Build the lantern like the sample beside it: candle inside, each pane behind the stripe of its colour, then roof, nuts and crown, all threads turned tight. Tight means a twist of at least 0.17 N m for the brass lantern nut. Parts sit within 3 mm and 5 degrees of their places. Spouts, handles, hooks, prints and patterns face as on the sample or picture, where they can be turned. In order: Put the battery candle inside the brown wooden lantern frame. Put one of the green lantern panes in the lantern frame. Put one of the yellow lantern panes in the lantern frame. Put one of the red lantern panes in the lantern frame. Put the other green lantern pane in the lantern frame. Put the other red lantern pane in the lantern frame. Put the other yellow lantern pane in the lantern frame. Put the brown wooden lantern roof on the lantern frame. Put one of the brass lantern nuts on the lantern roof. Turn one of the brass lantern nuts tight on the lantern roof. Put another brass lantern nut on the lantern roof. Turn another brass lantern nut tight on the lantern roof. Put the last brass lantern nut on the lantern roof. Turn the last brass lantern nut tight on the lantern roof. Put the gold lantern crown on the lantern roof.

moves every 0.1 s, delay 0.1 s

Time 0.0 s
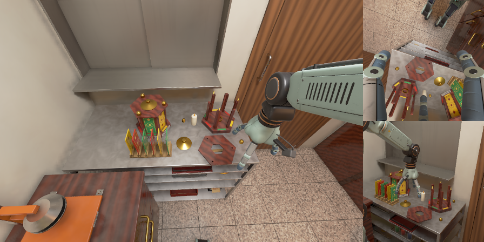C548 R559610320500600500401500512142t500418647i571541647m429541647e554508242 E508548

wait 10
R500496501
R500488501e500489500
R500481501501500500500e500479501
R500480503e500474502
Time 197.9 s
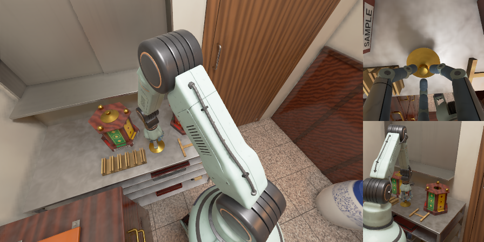C552 R463677355500600500596500472027t500478646i518511645m482511645e494540322 E466551

Rt500509495i487493493m513492493
Rt500513493i482490489m518489489
R500501500i484491490m517491490
Ri485491491
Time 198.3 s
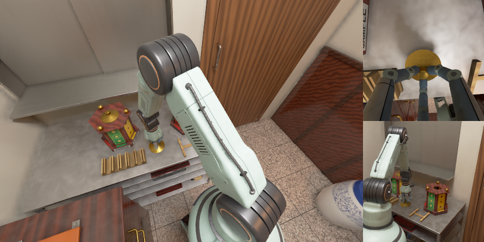C552 R463679355500600500596500471018t500482645i514508645m485508645e493541323 E466551

hold
Rm516491491
hold
R500498500
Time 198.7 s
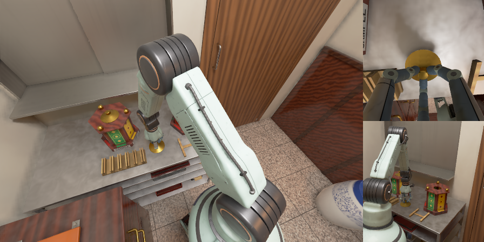C552 R463680355500600500596500471017t500483645i514508645m485508645e493541323 E466551

R501489501
R502478504500501500500
R505468510500503501500
R508461515499505501500
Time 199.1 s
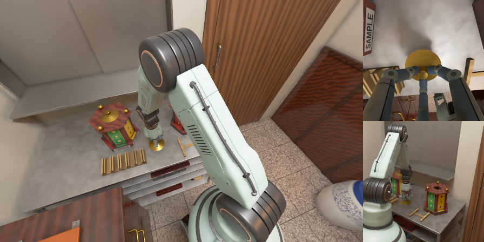C552 R464673356500600500595500470018t500483645i514508645m485508645e495538322 E466551

R509460517499506501500
R508460518500506501500
R508460517500505501500
R509459518499505501500
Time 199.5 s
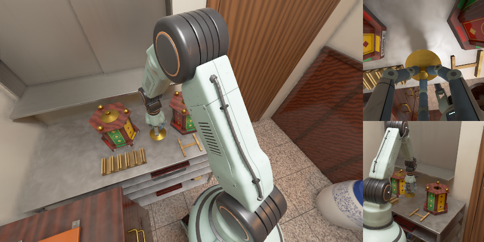C552 R467656364498600500592502462018t500483645i514508645m485508645e504530318 E466551

R511462519499506500500
R513462521499506500500
R516466522500506500500
R521469524500506500500
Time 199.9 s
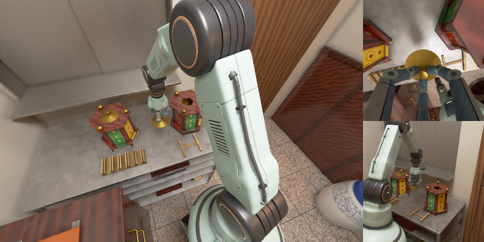C552 R471641371497600499589503455017t500483645i514508645m485508645e511524314 E466551

R526474526500506500500
R528480527500506499500
R530485528500506499500
R532488528500506499500
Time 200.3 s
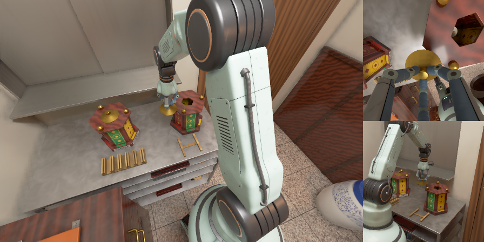C552 R484628384497600499584502446017t500483645i514508645m485508645e517522315 E466551

R534492527500507499500
R535495526500508498500
R536499525500510498500
R534504522501510498500
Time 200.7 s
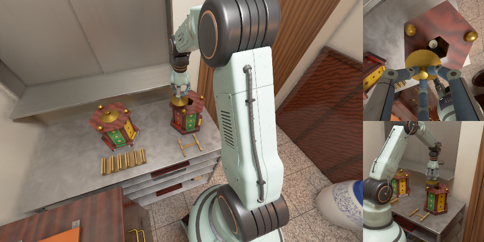C552 R497625395498600499579501438017t500483645i514508645m485508645e522524320 E466551

R525510515501508498500
R512512507501504499500
R504508502
R501502501
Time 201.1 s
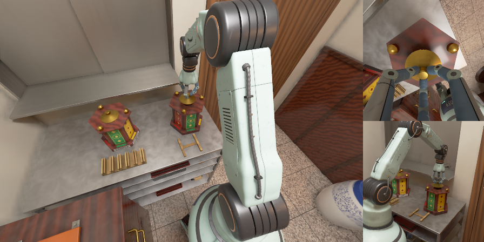C552 R507629401500600500571500430017t500483645i514508645m485508645e525527325 E466551

hold
hold
hold
R499501499
R499503500
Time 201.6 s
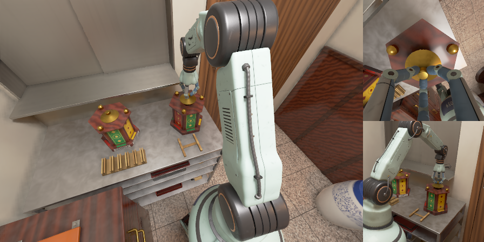C552 R508630402500600500571500430017t500483645i514508645m485508645e525528326 E466551

R500504501
R500504501
R500504500
R499505500
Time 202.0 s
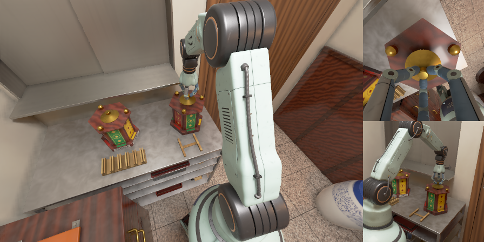C552 R508631402500600500571500430017t500483645i514508645m485508645e525528326 E466551

R499505500m515490491
R500504500
R500504500
R500504500
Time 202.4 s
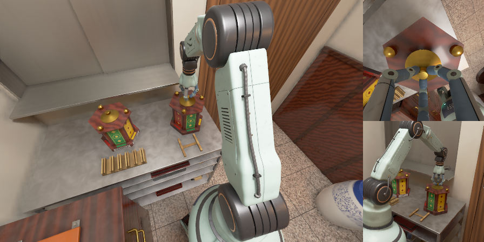C552 R507634402500600500571500430018t500483645i514508645m485508645e525529327 E466551

R500503500
hold
R500501500
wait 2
Rt500506498i492496496m508495496
Rt500501500i499500500m501500500
Rt500498500i502501500m498501500
Rt500496500i503502500m497502500
Rt500493500i507504500m494504500
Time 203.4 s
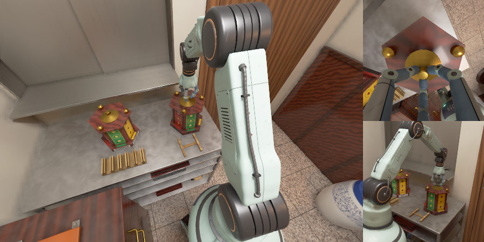C552 R507634402500600500571500430021t500481645i515509645m484509645e524529328 E466551

Rt500492501i508505501m493504501
Rt500495501
Ri503502501m497502501
hold
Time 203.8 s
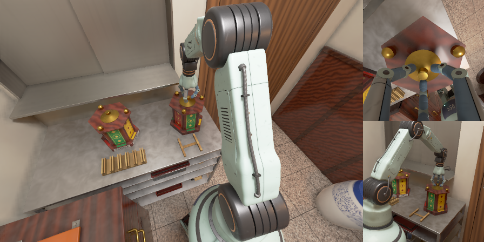C552 R507635402500600500571500430037t500473646i523513646m477513646e524529328 E466551

R500499500
R500493500t500498500i501501500m498501500
R500483500
R501473497t500496500i504502500m497502500
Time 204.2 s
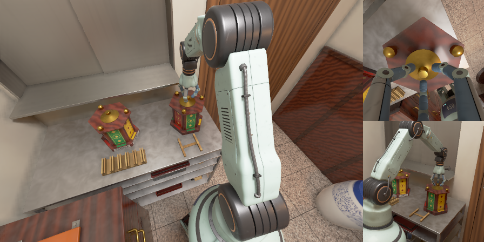C552 R507633402500600500571500430040t500472646i524514646m475514646e525529327 E466551

R502464492
R505463482t500495500i505503500m496503500
R508468470
R510475462t500495500i504502500m495503500
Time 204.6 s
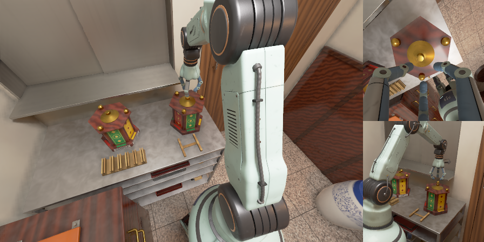C552 R509618396500600501571501430050t500467646i529517646m472516646e526523319 E466551

R510481458
R509488463t500497500i503502500
R507492474
R504496486
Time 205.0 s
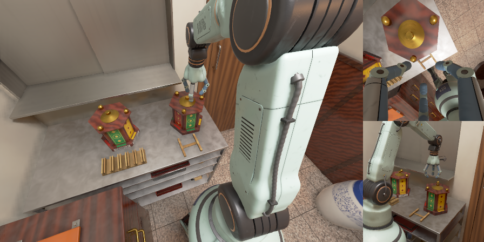C552 R513611382500600501571501430058t500463646i532518646m468519646e530513303 E466551

hold
R500500499
hold
hold
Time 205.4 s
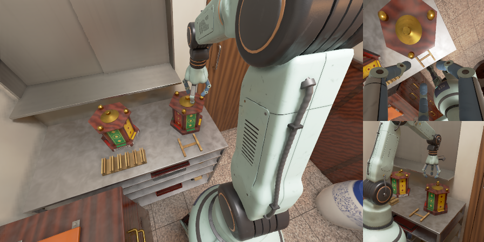C552 R514610378500600501571500430060t500462646i533519646m468519646e531512299 E466551

hold
hold
hold
hold
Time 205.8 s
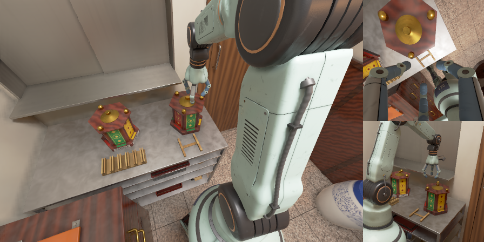C552 R514610378500600500571500430060t500462646i533519646m468519646e531512300 E466551

hold
hold
hold
hold
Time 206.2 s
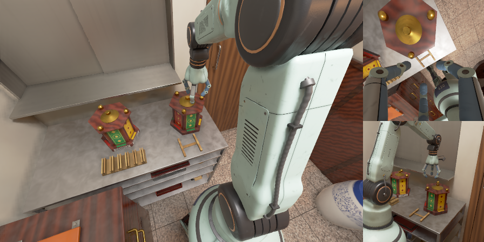C552 R514610378500600500571500430060t500462646i533519646m468519646e531512300 E466551

done
